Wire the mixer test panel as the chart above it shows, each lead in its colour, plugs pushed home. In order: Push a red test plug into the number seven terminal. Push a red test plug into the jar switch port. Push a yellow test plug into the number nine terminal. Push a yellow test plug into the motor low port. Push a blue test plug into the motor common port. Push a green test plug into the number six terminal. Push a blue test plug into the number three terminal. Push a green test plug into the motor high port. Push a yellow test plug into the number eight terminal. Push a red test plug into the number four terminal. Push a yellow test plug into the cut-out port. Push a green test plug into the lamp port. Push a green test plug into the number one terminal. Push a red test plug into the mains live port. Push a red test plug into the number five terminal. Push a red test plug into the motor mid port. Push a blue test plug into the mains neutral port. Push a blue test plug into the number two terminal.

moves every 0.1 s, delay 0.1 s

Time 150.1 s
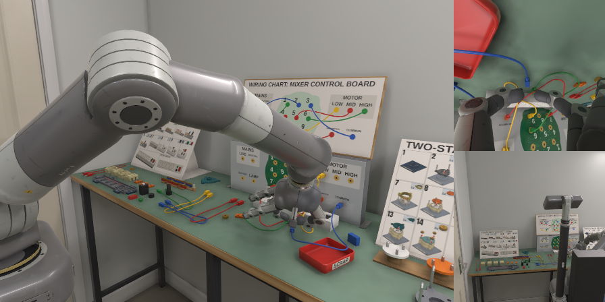C513 R545594441505583556406485531017t500479658i530625657m500519660r470625657e471500343

R500506501500499500500
R499513502
R500516503
R500515504
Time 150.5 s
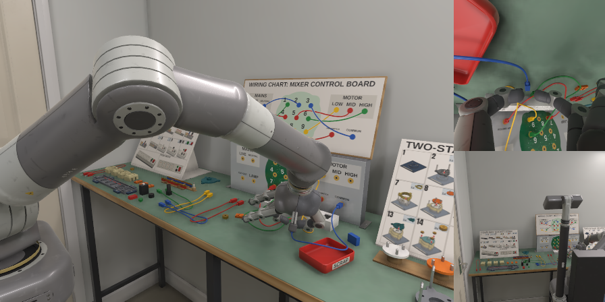C513 R545598441504583556406485530017t500479658i530625657m500519660r470625657e473503344

R501512505
R502508505
R501504503
hold
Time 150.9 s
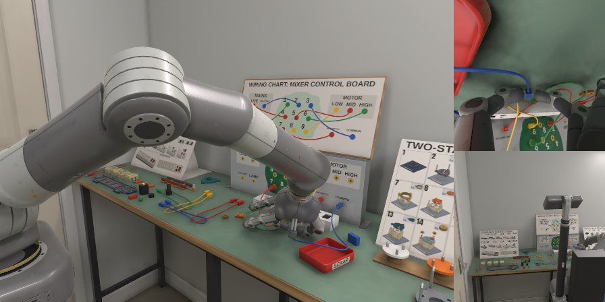C513 R546602443504583556406485530017t500479658i530625657m500519660r470625657e474505345

hold
Rt500504500m500496500
Rm500495500
Rt500504500m500495500
Rt500504500m500495500
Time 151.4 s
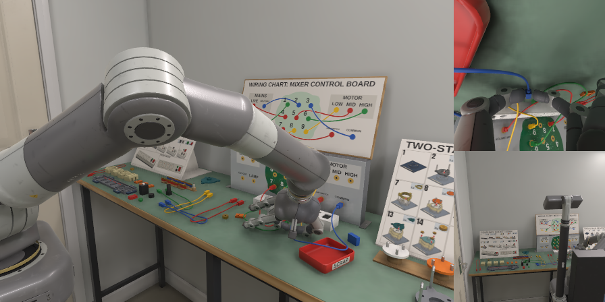C513 R546602443504583556406485530008t500482658i530625657m500514660r470625657e474505345

Rt500504500m500495500
Rt500504500m500495500
Rt500501499i500499501m500496498r500499501
Rt500506495i500494505m500488492r500494505
Rt500511492i500493506m500480486r500493506
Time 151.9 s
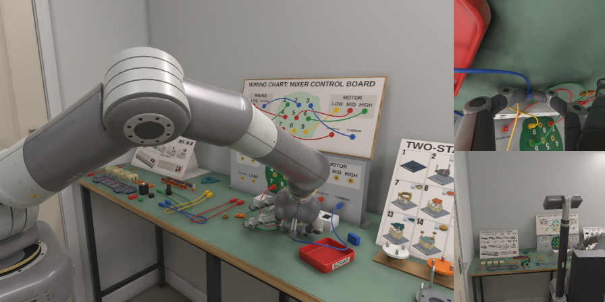C513 R546602443505583556406485530005t500484658i530624657m500512661r470624657e474505345

Rt500513491i500492506m500479485r500492506
Rt500514491i500492506m500478485r500492506
Ri500492506r500492506
Ri500492505r500492505
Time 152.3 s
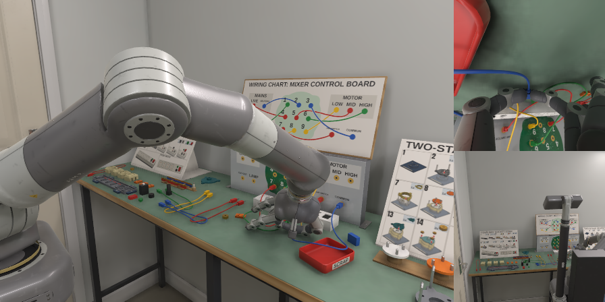C513 R546602443505583556406485531004t500484658i530615665m500511660r470615665e474505345

Ri500492505r500492505
R500499500i500492505r500492505
R500496500i500492505m500478486r500492505
R500491501t500515491i500492505r500492505
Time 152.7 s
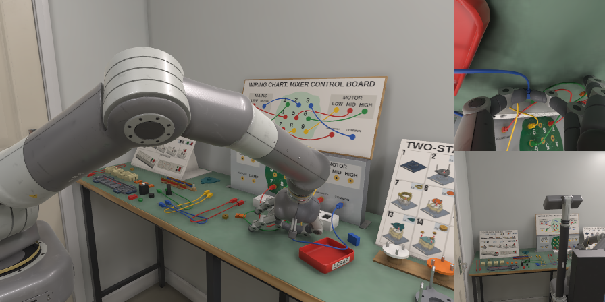C513 R545602443504583556406484530004t500484658i530606670m500511660r470605671e474505345

R500483502i500492504r500492504
R501476503
R500469506500501500500i500496502
R500464510500503500500i500497501r500498501
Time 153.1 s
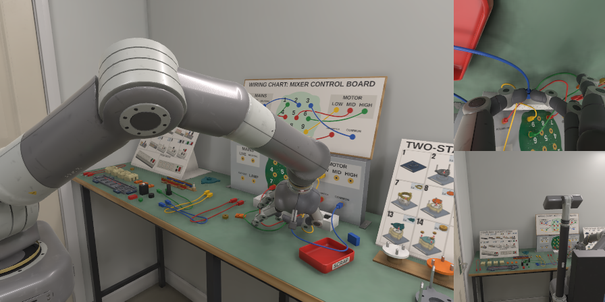C513 R546593444505583556406485531004t500484659i530598675m500511660r470596676e471500346

R499461515500506500500
R497461520500508500500
R497464521500509500500
R497470520500509500500
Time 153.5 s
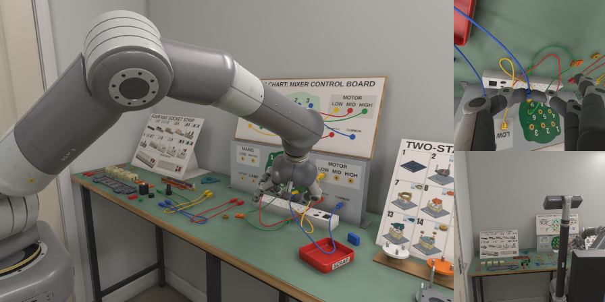C513 R545576452510583555410484540004t500484659i530595676m500511660r470595676e465490353

R498477516500508500500
R498483512500506500500
R499490506500503500500
hold
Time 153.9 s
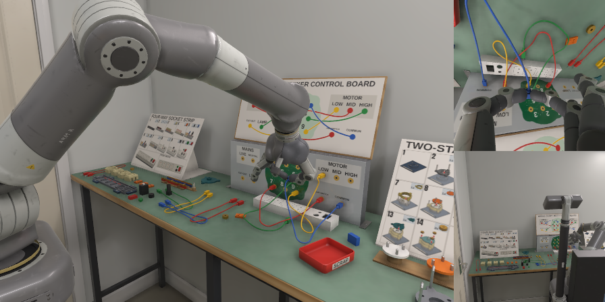C513 R544567458516583553415484550004t500484659i530595676m500511660r470595676e461484358

hold
R500500500
Rt500515490i500508496r500508496
Ri500513493r500513493
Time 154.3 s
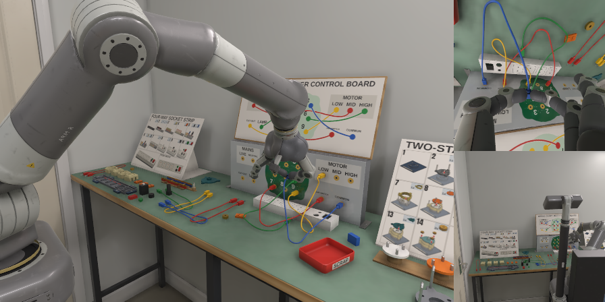C513 R544567458516583553415484550004t500484659i530599674m500511660r470599675e461484358

Ri500513493r500513493
Ri500513492r500513492
Ri500513491r500513491
Ri500512491r500512491
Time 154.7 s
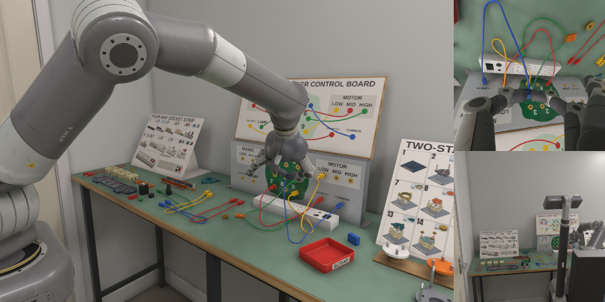C513 R544567458516583554415484550004t500484659i530615664m500511660r470615664e461484358

Ri500510492r500512490
Rr500509492
hold
hold
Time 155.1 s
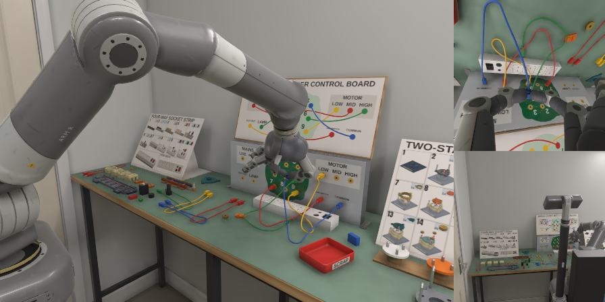C513 R544567458516583554415484550004t500484659i530623658m500511660r470626656e461484358

R498499509499504499500
R496497518498507497500
R494497528497509496500
R497498533496510496500
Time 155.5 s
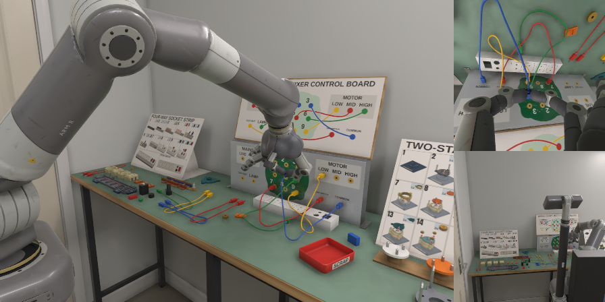C513 R543566465523584550419488558004t500484659i530623658m500511660r470626655e458480365

R507502532497507497500
R516505528
R518505519
R513503514
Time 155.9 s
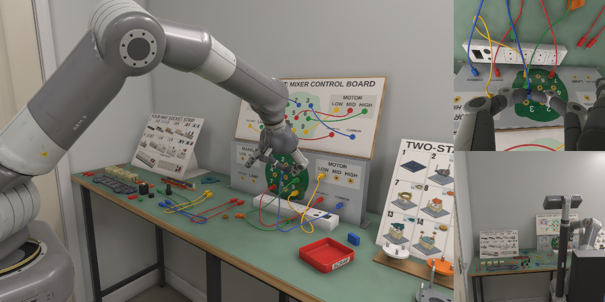C513 R548568477528584546423492563004t500484659i530623658m500511660r470626655e461483378

R506500508
hold
hold
hold
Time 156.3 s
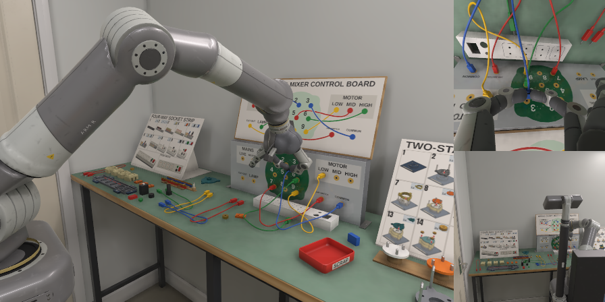C513 R550568479529584546423492563004t500484659i530623658m500511660r470626655e463485379

hold
hold
R501500501500499500500
R502499501
R502499502500499500500
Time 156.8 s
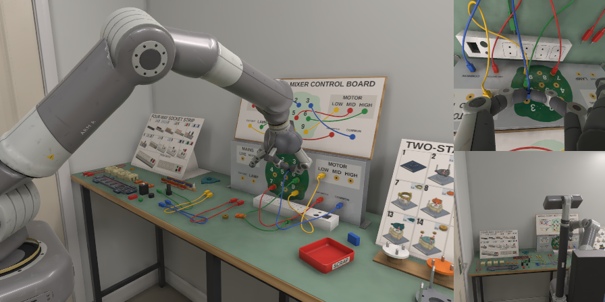C513 R550568479528584546422492562004t500484659i530623658m500511660r470626655e463485379

R503499504
R503500504
R504500504
R504500504
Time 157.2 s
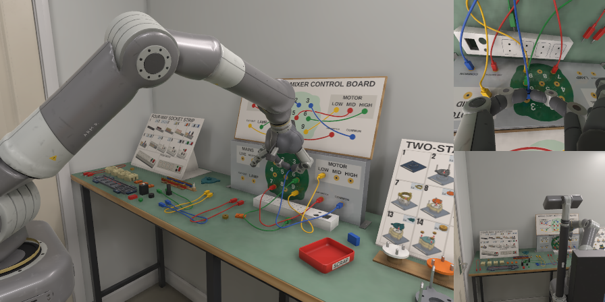C513 R552567481528584546422492562004t500484659i530623658m500511660r470626655e465487381

R504500504
hold
R501500502
hold
hold
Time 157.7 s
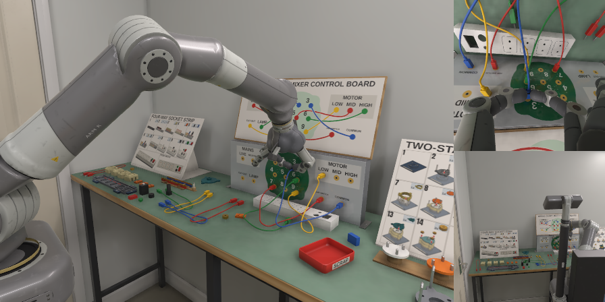C513 R553567482528584546422492562004t500484659i530623658m500511660r470626655e465488382

hold
R502500503
R504501505
R506502507
